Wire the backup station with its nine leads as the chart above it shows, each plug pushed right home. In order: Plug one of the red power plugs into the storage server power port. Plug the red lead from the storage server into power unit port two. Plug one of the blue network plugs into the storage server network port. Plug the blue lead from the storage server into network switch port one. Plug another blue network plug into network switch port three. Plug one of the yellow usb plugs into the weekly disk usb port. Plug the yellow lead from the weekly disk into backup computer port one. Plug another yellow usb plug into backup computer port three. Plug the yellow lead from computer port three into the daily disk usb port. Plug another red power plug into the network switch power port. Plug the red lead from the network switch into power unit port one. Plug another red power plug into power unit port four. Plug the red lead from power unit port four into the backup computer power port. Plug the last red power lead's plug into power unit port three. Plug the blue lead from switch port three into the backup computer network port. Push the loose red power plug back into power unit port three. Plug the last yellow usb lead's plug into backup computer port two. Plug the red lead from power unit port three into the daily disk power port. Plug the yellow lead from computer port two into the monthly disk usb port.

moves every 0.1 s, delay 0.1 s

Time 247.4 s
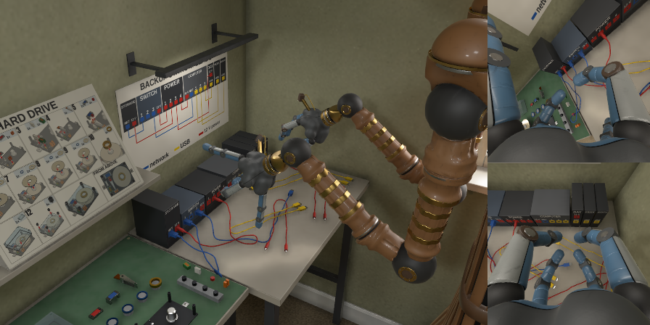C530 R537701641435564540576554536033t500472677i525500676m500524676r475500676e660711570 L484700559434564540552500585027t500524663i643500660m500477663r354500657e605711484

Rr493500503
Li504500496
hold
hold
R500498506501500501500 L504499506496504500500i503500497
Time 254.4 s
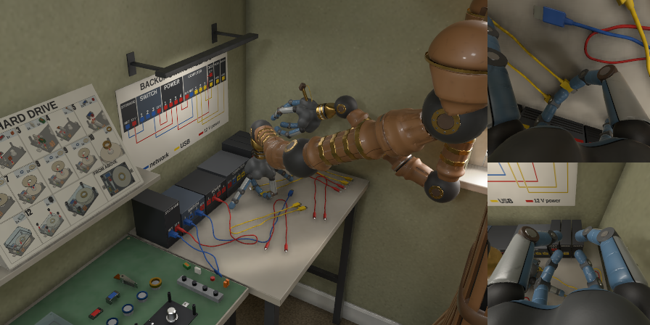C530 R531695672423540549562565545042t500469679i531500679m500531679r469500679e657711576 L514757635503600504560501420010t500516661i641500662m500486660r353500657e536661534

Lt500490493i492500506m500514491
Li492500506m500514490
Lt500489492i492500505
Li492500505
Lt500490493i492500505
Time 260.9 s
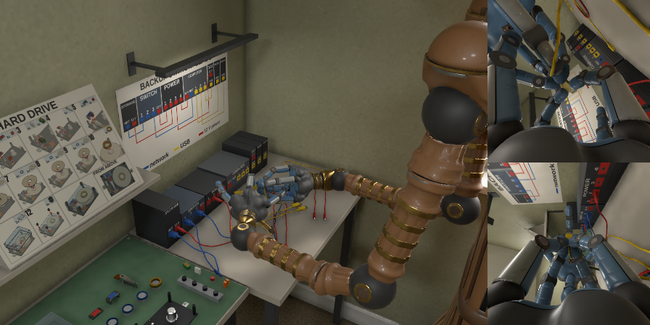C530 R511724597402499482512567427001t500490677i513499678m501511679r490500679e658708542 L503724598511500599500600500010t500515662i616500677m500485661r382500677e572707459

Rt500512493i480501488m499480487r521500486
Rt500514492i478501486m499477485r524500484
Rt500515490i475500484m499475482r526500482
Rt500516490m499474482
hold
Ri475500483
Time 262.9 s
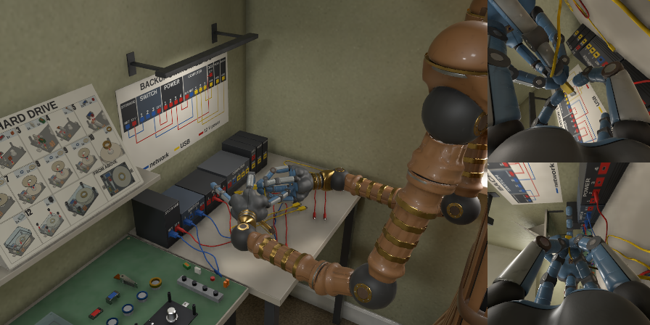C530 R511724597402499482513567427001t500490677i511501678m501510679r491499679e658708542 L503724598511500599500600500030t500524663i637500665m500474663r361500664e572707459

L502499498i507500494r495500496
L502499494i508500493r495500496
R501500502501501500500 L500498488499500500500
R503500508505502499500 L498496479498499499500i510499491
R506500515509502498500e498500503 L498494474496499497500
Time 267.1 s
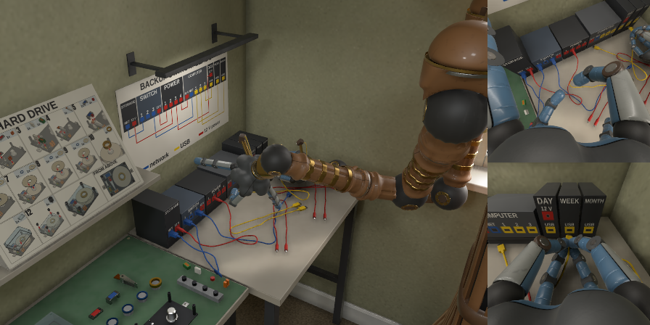C530 R525744672417520552550568554001t500490678i511501678m500511678r491499679e659711566 L490702565463567564538448576030t500525663i646500657m500475663r354500658e613688534

R500496501508499495500
R499496501511498494500
R498496501511498494500t500511493i482499489m500480488r520501487
R498496501509498495500
R499497501505499497500t500513492i480499487m500478486r522502485
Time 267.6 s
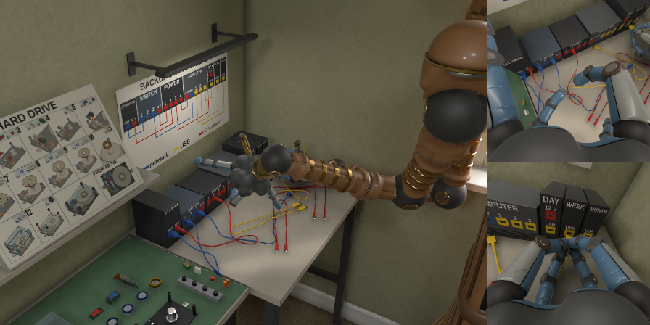C530 R524743673417519553554552566001t500490678i511501678m500510678r491498679e659711567 L490702565463567564538448576030t500525663i646500657m500475663r354500658e613688534

R499498501502500499500t500511494i483499490m500482489r519502488
R499499500
Rm500482488
Rm500481488
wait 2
R499498500500499500500
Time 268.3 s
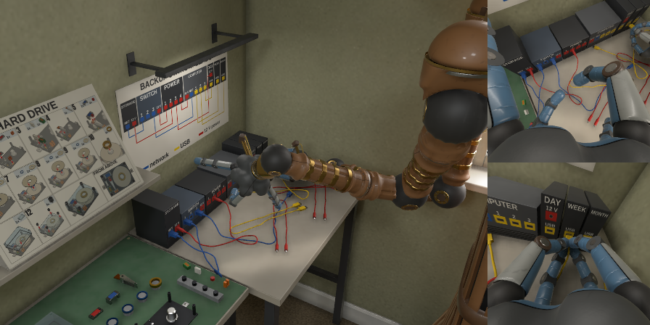C530 R523743673417519553555551567001t500490678i511501678m500510679r491498679e659711568 L490702565463567564538448576030t500525663i646500657m500475663r354500658e613688534

R497498501
R496500502
R495501502t500512493i482499488m500480487r520502487
R494501503t500514491i479499486m500477485r523502485
R495500502t500515490i477499484m500475483r525502483
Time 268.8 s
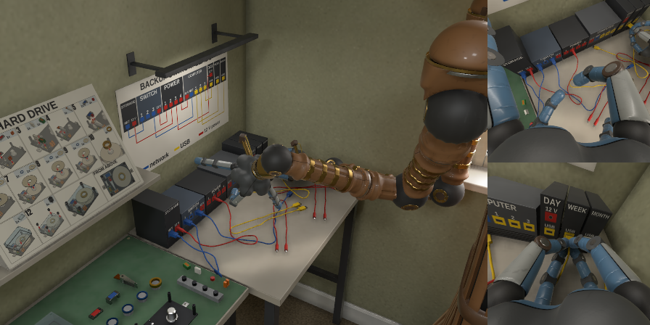C530 R522743674417519552554551567001t500490678i511501678m500511679r491498679e658711570 L490702565463567564538448576030t500525663i646500657m500475663r354500658e613688534

R494500503t500516490i476499484m500474482r526502482
R493501504
R492500504
R493500504
R500500499
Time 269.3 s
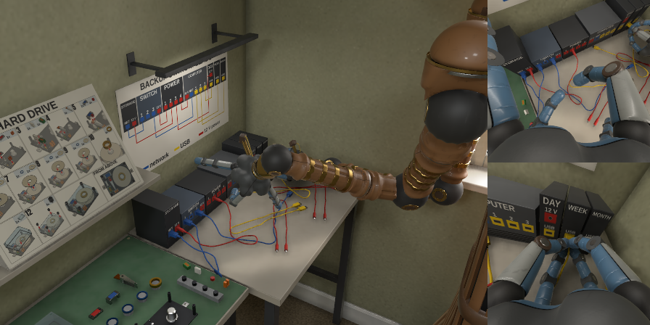C530 R521743675417519552554551567000t500490677i511501678m500511679r491499679e658711572 L490701565463567564538448576030t500525663i646500657m500475663r354500658e613688534

hold
hold
hold
hold
hold
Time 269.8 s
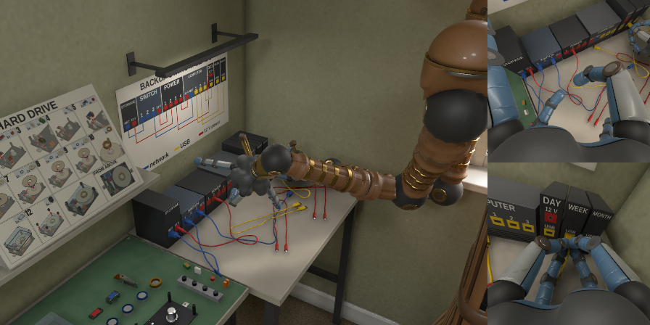C530 R521743675417519552554551567000t500490678i511501678m500510679r491499679e658711572 L490702565463567564538448576030t500525663i646500657m500475663r354500658e613688534

R500499499
hold
hold
hold
R501499499
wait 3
L499493502500498500500
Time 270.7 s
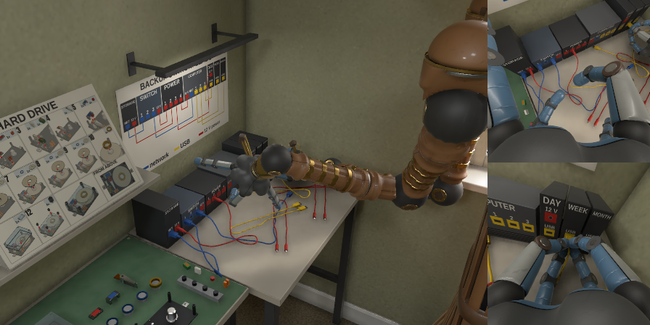C530 R521743675417519552554550567000t500490678i511501678m500510679r491499679e658711571 L490702565463567564538448576030t500525663i646500657m500475663r354500658e613688534

Rt500512492i480499487m500479486r521501486 L496486507500495501500
Rt500501497i494499495m500493494r506501494 L492476514501491501500
Rt500491500i507499500m500508499r491502499 L489467520501488502500
R502498498t500488501i511499501m500512500r488502500 L484461527502484503500
R505496496t500488502i512500502m500513501r487502501 L481459532503481504500
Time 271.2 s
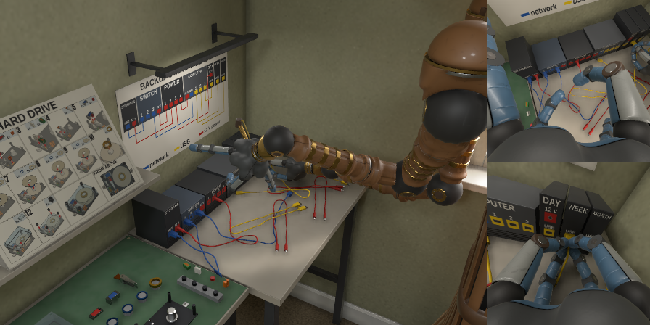C530 R521743675417519552554551567012t500483677i515500677m500515677r485500677e658711571 L484687574450565557524447581030t500525663i646500657m500475663r354500658e616679545

R509493494t500494502i508500502m500508502 L481465532503480504500e514470525
R512489492t500497501i504500501m500504501r495500501 L483475529504482504500e514476518
R515483489t500494500i507500500m500507501r493500501 L487485521504487505500
R517476488t500492500i509500500m500508500r492500500 L492492514503491504500
R515469486498500500500 L497496507
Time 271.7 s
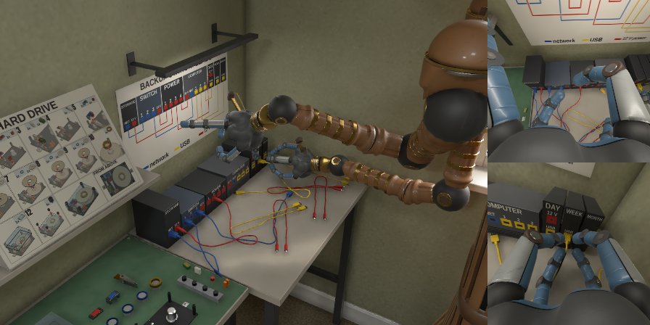C530 R528736670417520552554551567035t500472679i527500679m500527679r473500679e660711560 L475675588432558545504442582030t500525663i646500657m500475663r354500658e622666555

R513463485495501499500 L500499501
R510458487491502496500 L500500498500499501500
R508456490487502494500
R506461496484503493500
R504470501483504493500
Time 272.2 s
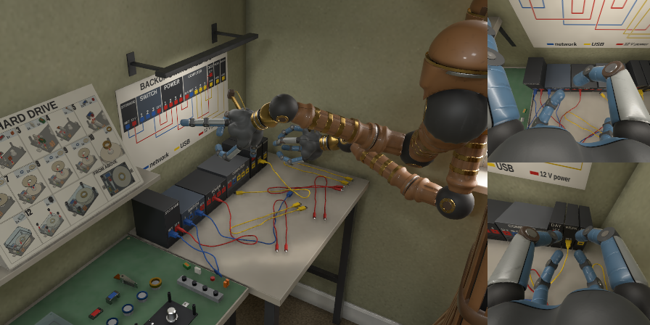C530 R534715664421537549561558554042t500469679i531500679m500531679r469500679e656710552 L474675589431557544503442581030t500525663i646500657m500475663r354500658e623666555

R504482504486504494500
R503491505490503495500
R501496503495502497500
hold
hold
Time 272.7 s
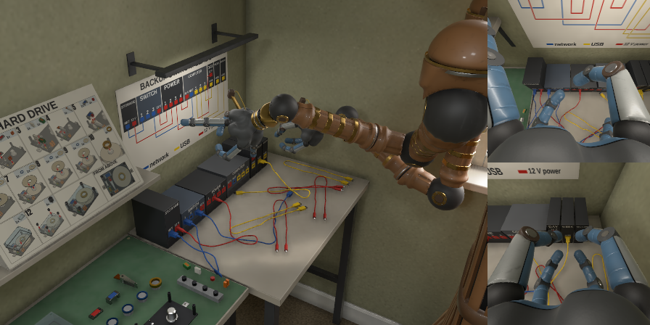C530 R535711667427550546568561541042t500469679i532500679m500531679r469500679e656711565 L475675589431557543503442581030t500525663i646500657m500475663r354500658e623666554

hold
hold
R501499499
L500499497
hold
hold
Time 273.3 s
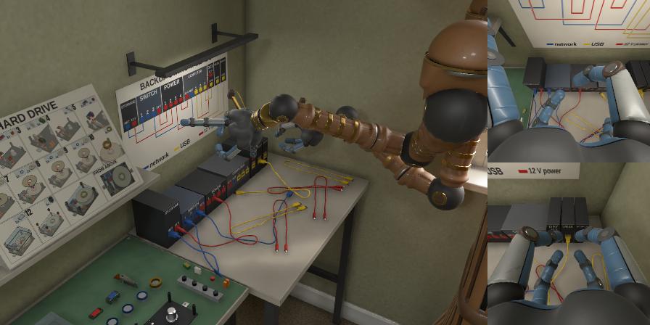C530 R535711667427550546568561541042t500469679i532500679m500531679r469500679e656711564 L474675588431557543503442581030t500525663i646500657m500475663r354500658e623666554

hold
Le496505497
L500500499e492515490
Le489521485
Le488522483
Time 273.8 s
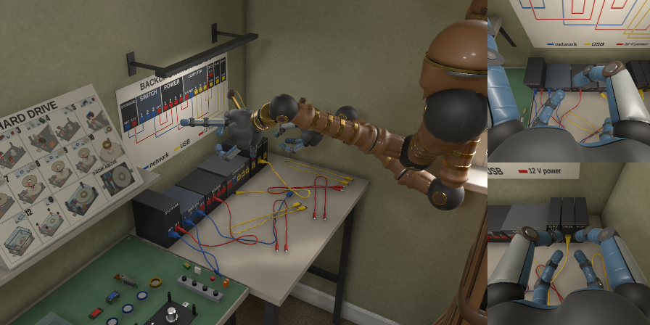C530 R535711667427550546568561541042t500469679i532500679m500531679r469500679e656711565 L474675589431558543503442582030t500525663i646500657m500475663r354500658e620672550

L500499498e488521483
Le487521483
Le486520482
Le486519482
Le487515484
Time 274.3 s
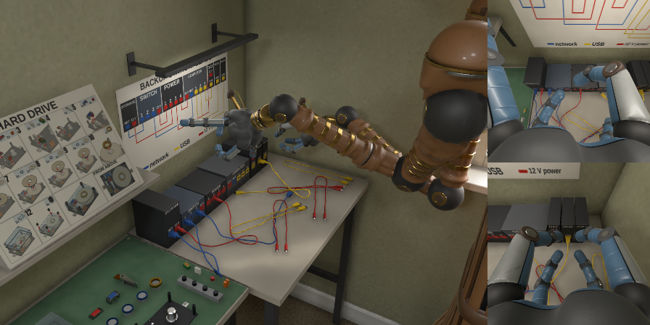C530 R535710667427550546568561541042t500469679i532500679m500531679r469500679e656711565 L474675588431558543503442582030t500525663i646500657m500475663r354500658e614683541

hold
hold
hold
hold
L501500498
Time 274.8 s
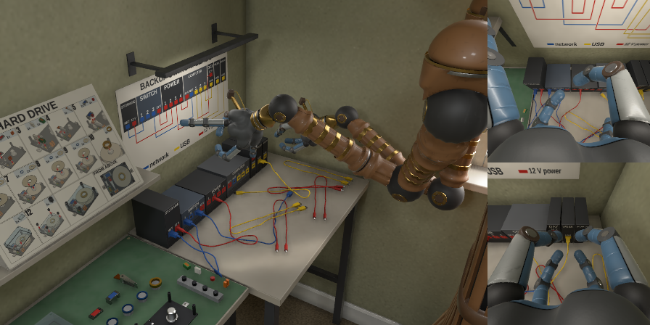C530 R535711667427550546568561541042t500469679i532500679m500531679r469500679e656711564 L474675589431558543503442581030t500525663i646500657m500475663r354500658e613685538

L503502498
L505505499500500499500
L507508500
L508510500499501499500e503505494
L510512500499501498500e503506492
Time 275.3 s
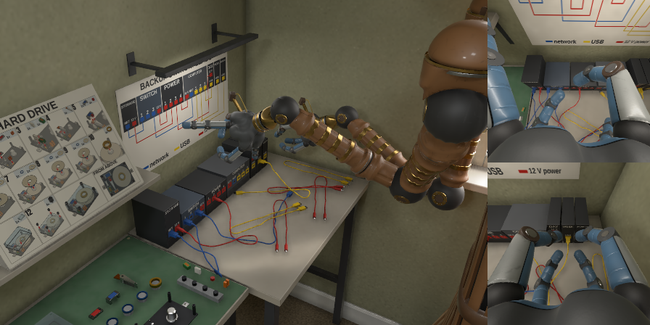C530 R535711667427550546568561541042t500469679i532500679m500531679r469500679e656711564 L477679589431558543503442582030t500525663i646500657m500475663r354500658e615687536

L512514500e506506491
L514517499499500497500e508507490
L516519499499501497500
L516520499499501497500
L516521497498500497500e508508486
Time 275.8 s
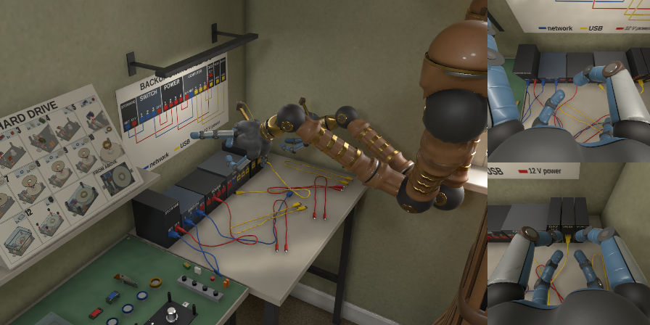C530 R535711667427550546568561541042t500469679i532500679m500531679r469500679e656711565 L484688589434562543501444583030t500525663i646500657m500475663r354500658e620691529

L517521497498500497500e507509483
L518522496498501497500e507510482
L518523495498501497500e507509481
L517522494e506509480
L516521494498500498500e505509479
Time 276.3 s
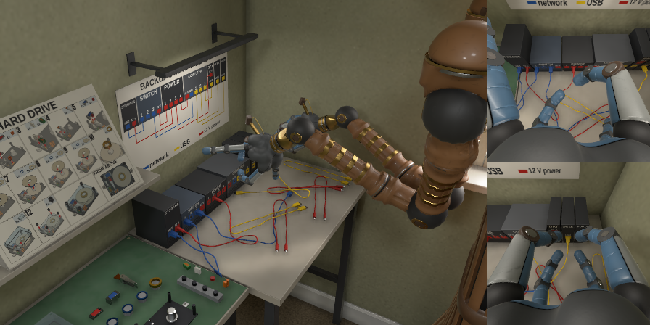C530 R535710667427550546568561541042t500469679i532500679m500531679r469500679e656711565 L494701588438566542500446584030t500525663i646500657m500475663r354500658e625697516

L515521493498500498500e502509479
L513519492498500498500e501509479
L512518491498500498500e499509479
L511516491e498509478
L509514491499500499500e496509477
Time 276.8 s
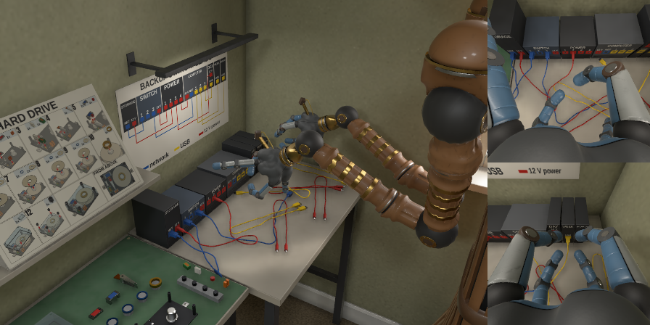C530 R535711667427550546568561541042t500469679i532500679m500531679r469500679e656711565 L501712584439569539498449586030t500525663i646500657m500475663r354500658e626703502

L507511491498500500500e493509478
L505509491e491508479
L503507492499499500500e490507479
L501505494500499501500e488507480
L500503495500500501500e486507481
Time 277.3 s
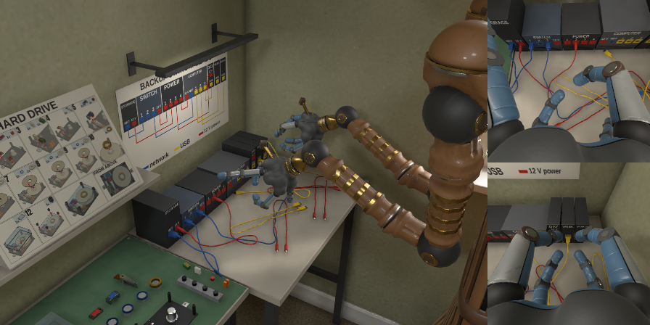C530 R535710666427550546568561541042t500469679i532500679m500531679r469500679e656711565 L504718580438569538498450587030t500525663i646500657m500475663r354500658e622707490

L499500496500500501500e484507482
L498498497501500502500e483506483
L497497498501500502500e483505484
L497495499501500502500e482504486
L496494501502499502500e482503488
